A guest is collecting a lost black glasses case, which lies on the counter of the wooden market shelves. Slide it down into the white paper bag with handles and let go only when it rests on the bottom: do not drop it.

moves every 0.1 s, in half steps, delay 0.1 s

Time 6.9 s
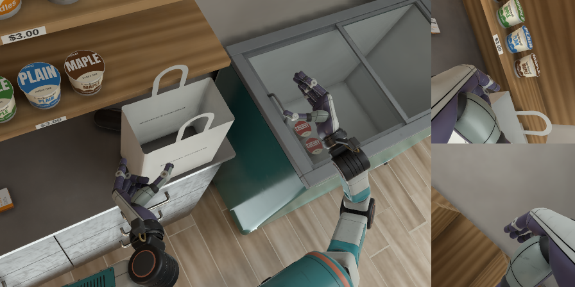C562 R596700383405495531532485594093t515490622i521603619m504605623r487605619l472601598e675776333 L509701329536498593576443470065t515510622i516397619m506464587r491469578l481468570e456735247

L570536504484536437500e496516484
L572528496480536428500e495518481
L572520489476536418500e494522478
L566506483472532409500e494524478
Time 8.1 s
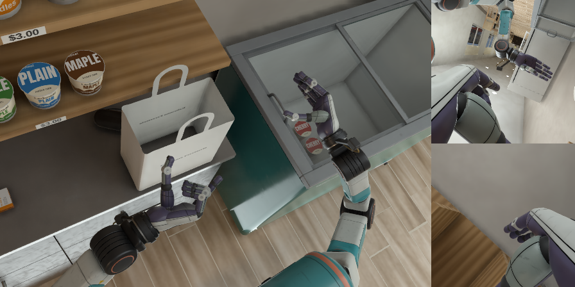C562 R596700383405495531532485594093t515490622i521603619m504605623r487605619l472601598e675777333 L531692325523460589403487519065t515510622i516397619m506463587r491469578l481468570e454746233

L406474537451502387500
L397492541454500389500
L390512544457496393500
L389528541458492398500
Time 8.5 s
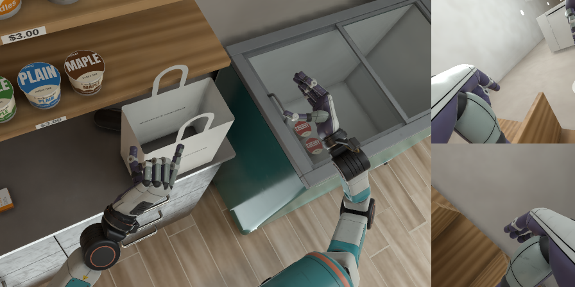C562 R596700383405495531532485594093t515490622i521603619m504605623r487605619l472601598e675777333 L509689334500487599430571509065t515510622i516397619m506463587r491469578l481468570e454750228

L394544537460490407500
L403556531465488414500
L411564524467486422500
L423566517471484432500
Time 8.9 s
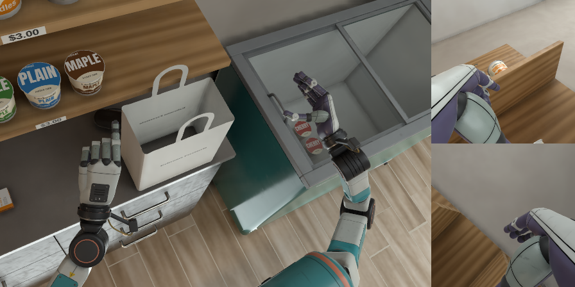C562 R596700383405495531532485594093t515490622i521603619m504605623r487605619l472601598e675777333 L486701341495519598492598481065t515510622i516397619m506463587r491469578l481468570e454751224

L436564511475484441500
L449560507477486452500
L460550504481488461500
L470540499487490471500
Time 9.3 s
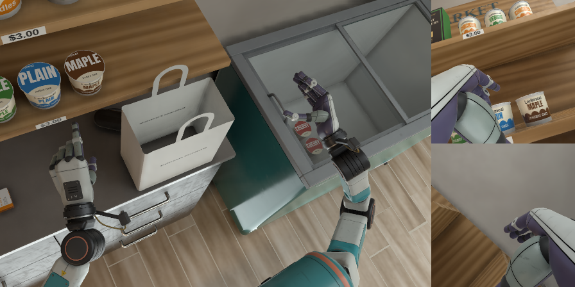C562 R596700383405495531532485594093t515490622i521603619m504605623r487605619l472601598e675777333 L473715344498538592536587465065t515510622i516397619m506463587r491469578l481468570e454752221

L480526498492494482500
L491512499494496490500
hold
hold
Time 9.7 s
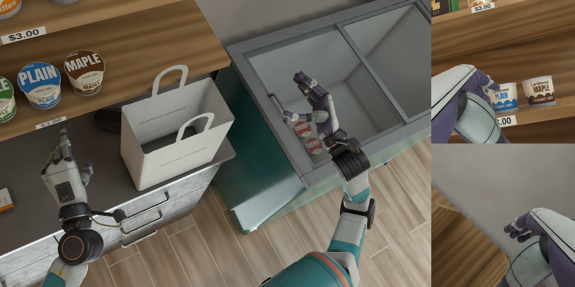C562 R596700383405495531532485594093t515490622i521603619m504605623r487605619l472601598e675777333 L469720344499544590548579462065t515510622i516397619m506463587r491469578l481468570e454753220

L501500498
hold
L504508498497502501500
L512534495492506498500
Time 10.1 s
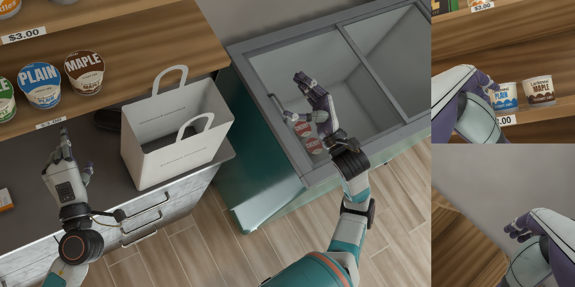C562 R596700383405495531532485594093t515490622i521603619m504605623r487605619l472601598e675777333 L469721343499544590548579462065t515510622i516397619m506463587r491469578l481468570e454753220

L519562495484512495500
L522582502479516492500
L518588513476518493500
L513590529475518492500
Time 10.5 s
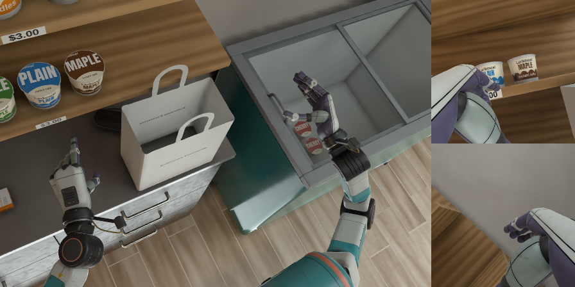C562 R596700383405495531532485594093t515490622i521603619m504605623r487605619l472601598e675777333 L474736343510555583547571447065t515510622i516397619m506463587r491469578l481468570e455753217

L508586542473518491500
L502580552473520491500
L498574559475520492500
L493568563476518493500e500494567
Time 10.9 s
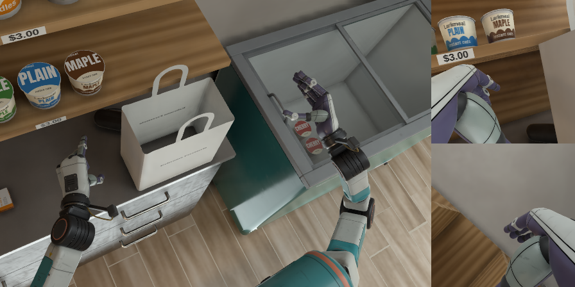C562 R596700383405495532532485594093t515490622i521603619m504605623r487605619l472601598e675777333 L475756354525569567541555428065t515510622i516397619m506463587r491469578l481468570e454755224

L486566571475516492500e503492576
L479564578475514492500e509494587
R500500500 L478558580476516493500
L480552581475516495500
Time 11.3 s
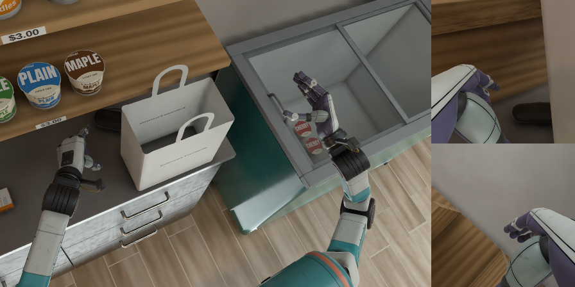C562 R596700383405495532532485594093t515490622i521603619m504605623r487605619l472601598e675776333 L473771370538579549534538414065t515510622i516397619m506463587r491469578l481468570e455754241

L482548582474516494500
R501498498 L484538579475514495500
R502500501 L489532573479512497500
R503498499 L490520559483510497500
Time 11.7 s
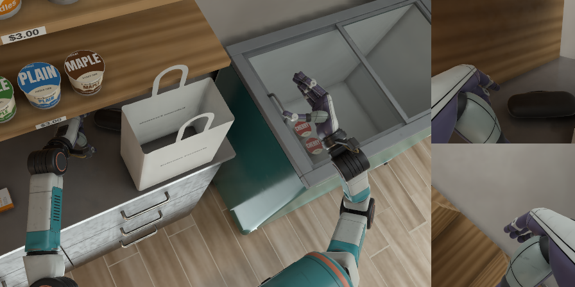C562 R596700383405495531532485594093t515490622i521603619m504605623r487605619l472601598e675777333 L468781386547584529524519405065t515510622i516397619m506463587r491469578l481468570e464755266

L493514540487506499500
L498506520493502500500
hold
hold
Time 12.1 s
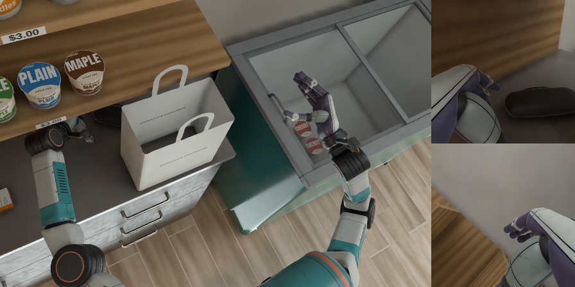C562 R596700383405495532532485594093t515490622i521603619m504605623r487605619l472601598e675776333 L468784393549585520520511403065t515510622i516397619m506463587r491469578l481468570e476752284

hold
L513500522496488495500
R500500500 L526500546494476490500
L538502562493472491500
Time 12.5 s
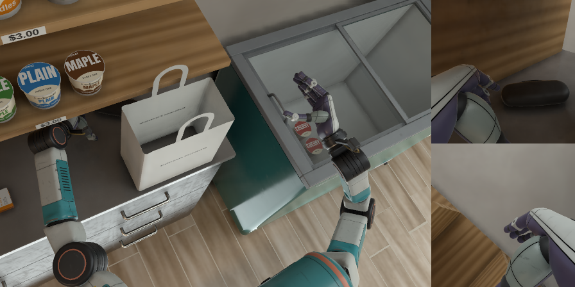C562 R596700383405495532532485594093t515490622i521603619m504605623r487605619l472601598e675776333 L470784397550584521527508404065t515510622i516397619m506463587r491469578l481468570e477751285

L544508568494470494500
L552514566497472498500
L555522556498476503500
R501498498 L540530538499482509500
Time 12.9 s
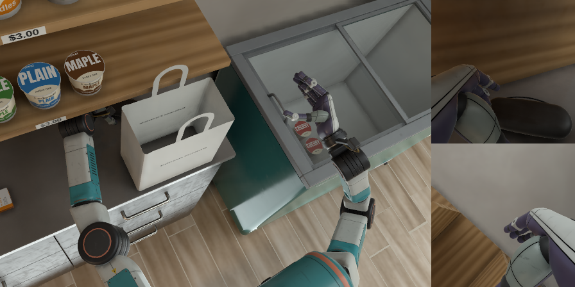C562 R596700383405495531532485594093t515490622i521603619m504605623r487605619l472601598e675777333 L480787411548583528546503411065t515510622i516397619m506463587r491469578l481468570e489749296

L523536520499488509500
L509536508498494508500
L503530502497498510500
L500516500
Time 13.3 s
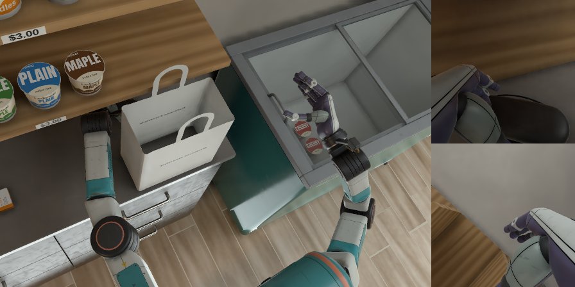C562 R596700383405495531532485594093t515490622i521603619m504605623r487605619l472601598e675776333 L484795415540586530553505415065t515510622i516397619m506463587r491469578l481468570e495751300

hold
hold
hold
hold
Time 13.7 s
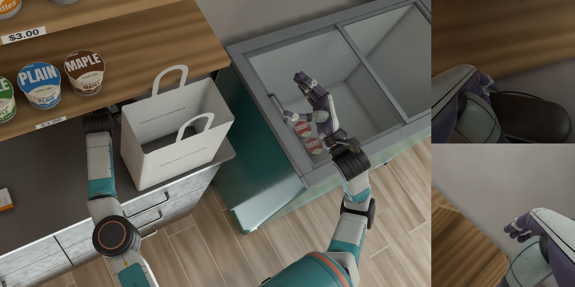C562 R596700383405495531532485594093t515490622i521603619m504605623r487605619l472601598e675776333 L484796415539587530553506415065t515510622i516397619m506463587r491469578l481468570e496752300

hold
hold
hold
L498500492496500500500t500499500
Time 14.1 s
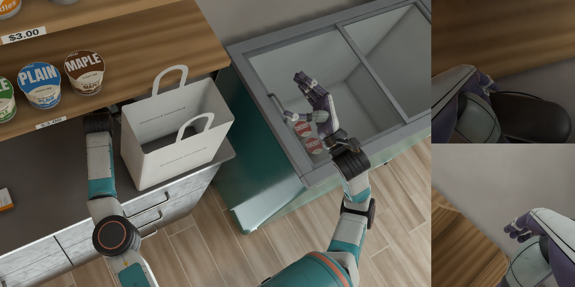C562 R596700383405495531532485594093t515490622i521603619m504605623r487605619l472601598e675776333 L484796415539587530553506415065t515510622i516397619m506463587r491469578l481468570e496752300

L496502486491498499500t500498500i500501500
L495500481488498497500t500496501i500504501r500500499
L495496476485498494500t500490502i500510503m500501497r500501497l501500498
L494492471486500489500t500481502i500518504m500502496r500501496l502501496e485482494
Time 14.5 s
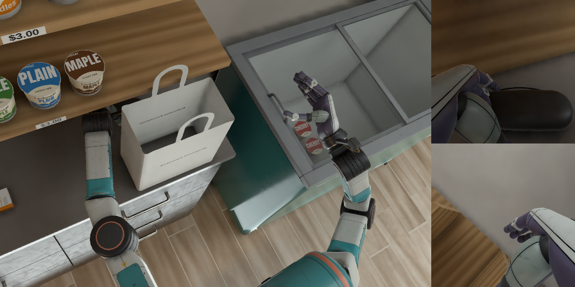C562 R596700383405495531532485594093t515490622i521603619m504605623r487605619l472601598e675777333 L483796412540589524554499416061t515507622i516398619m506464587r491469578l481468570e495751299

L491490469487500487500t500479501i500519503m500502496r500501496
L489490468489504484500t501474498i501525502m500502496r500501496l502501496
L488494465492506482500t500505498i500495499m500499504r500499503l500499502
L485498466499510483500t499516498i499485498r500499503l499499504
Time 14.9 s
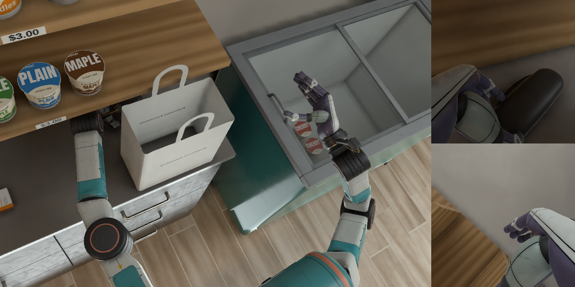C562 R596700383405495531532485594093t515490622i521603619m504605623r487605619l472601598e675777333 L482794405550585515551485416026t516484623i516420623m507466582r492470574l483469565e492748298

L484502467504514486500t499512498i499488498
L490502473510512492500t500505499i500496499m500499501r500500501
L493506480515510498500t500503500i500498500l500500502
L485510491523508504500
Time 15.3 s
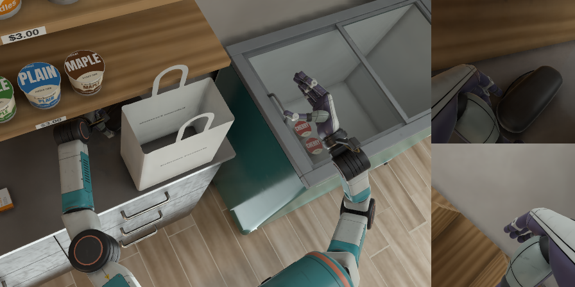C562 R596700383405495531532485594093t515490622i521603619m504605623r487605619l472601598e675777333 L479795399558581514543485411046t515497622i515408621m506464587r491469578l482468570e484752292

L480512502526506506500
L488508505518502506500
L496502502506500501500
hold
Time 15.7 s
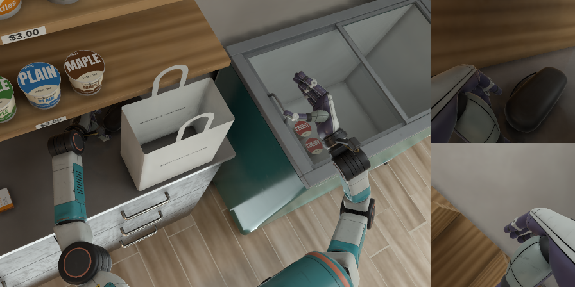C562 R596700383405495531532485594093t515490622i521603619m504605623r487605619l472601598e675777333 L476797399555580524540500408051t515500622i515405621m506464587r491469578l481468571e479757286

hold
L519496504501496491500t500499500i500501500
L536492510504494481500t500495500i500505501m500500499r500500499l501500499
L534494518505494484500t500499500i500501500m499500500l501499500
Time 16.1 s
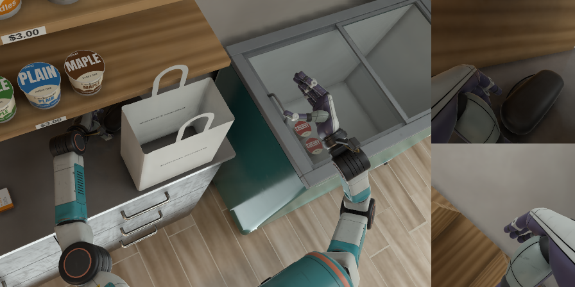C562 R596700383405495531532485594093t515490622i521603619m504605623r487605619l472601598e675776333 L479796400559577526541499409050t515500622i515406621m506464587r491469578l481468571e479758286

L522498525504494489500t500497500i500502500
L507500523503490495500t500502500i500498500m500500501
L495500516503488499500
L487498511501488503500
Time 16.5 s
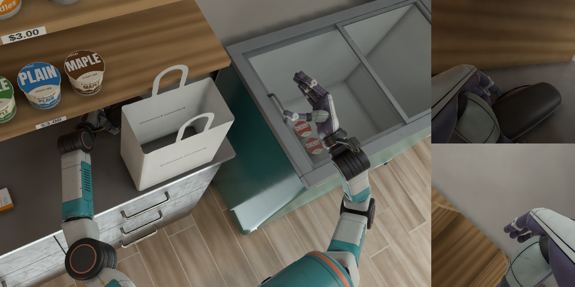C562 R596700383405495531532485594093t515490622i521603619m504605623r487605619l472601598e675776333 L483796405562572532547498412047t515498622i515407621m506464587r492469578l482468570e482760288

L482498510501490505500
R500500500 L481500512501494505500
L485502510499496502500
L498504496498498499500
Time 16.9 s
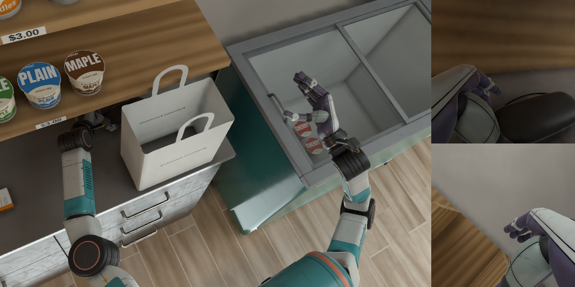C562 R596700383405495531532485594093t515490622i521603619m504605623r487605619l472601598e675777333 L479796408558573536552500415050t515500622i515406621m506464587r492469578l482468570e484759290

L508506482498502499500
L507506483498502499500
hold
hold
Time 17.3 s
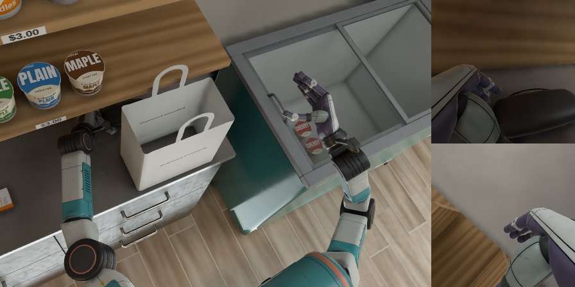C562 R596700383405495531532485594093t515490622i521603619m504605623r487605619l472601598e675777333 L479797405559573535552498415049t515500622i515406621m506464587r492469578l482468570e482759288

hold
L503500499503510502500
L506500501507518504500
L506500501507518504500
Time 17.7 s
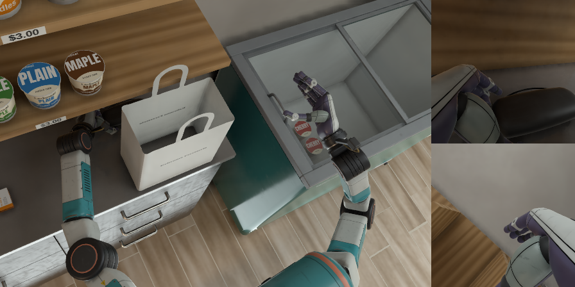C562 R596700383405495531532485594093t515490622i521603619m504605623r487605619l472601598e675777333 L480797405560573533548500412049t515500622i515406621m506464587r492469578l482468570e483760288

L504498500507516504500
L503498499505510503500
L502500501502504501500
hold
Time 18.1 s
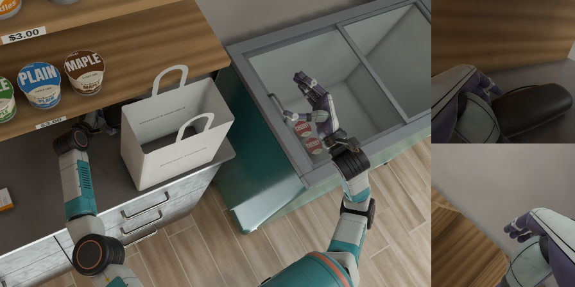C562 R596700383405495531532485594093t515490622i521603619m504605623r487605619l472601598e675777333 L481797406561573530539505408049t515500622i515406621m506464587r492469578l482468570e486760291

Lt500498500i500502500
Lt500495500i500505501
Lt500495500i500503501
Lt500496500i500501500
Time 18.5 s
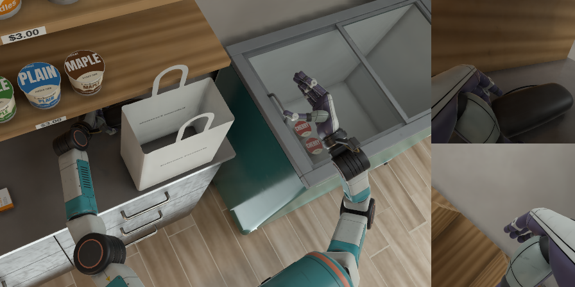C562 R596700383405495531532485594093t515490622i521603619m504605623r487605619l472601598e675777333 L481798406561573530539505408045t515497622i515409622m506464587r492469578l482468570e487760292

Lt500497500i500502500
Li500504501
Lt500498500
Lt500498500
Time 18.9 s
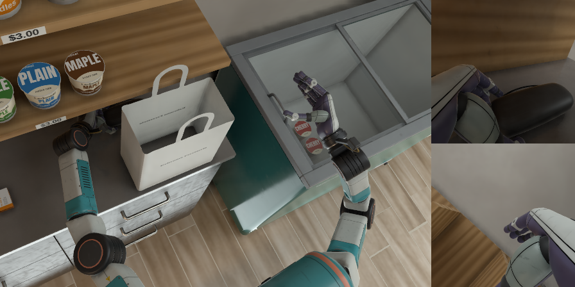C562 R596700383405495531532485594093t515490622i521603619m504605623r487605619l472601598e675777333 L481798406561574530539505408040t515493622i515412622m506464587r492469578l482468570e487760292

Lt500498500i500505501
Lt500498500
Lt500498500i500506500
Lt500501500i500501500
